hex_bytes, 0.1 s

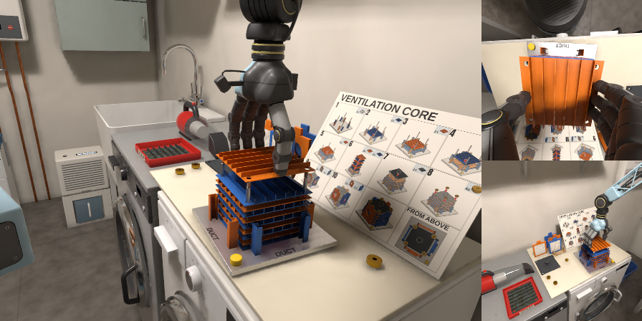R 51 209 600, 1 100 0, -41 0 91, 114, tips 0 -70 176, 30 68 178, 0 68 178, -30 68 178. Base. Camera 402, 1 36 93, 100 -3 0

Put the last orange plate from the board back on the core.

7FC7FE822800800800584800800800800800800800800800800800800800800800
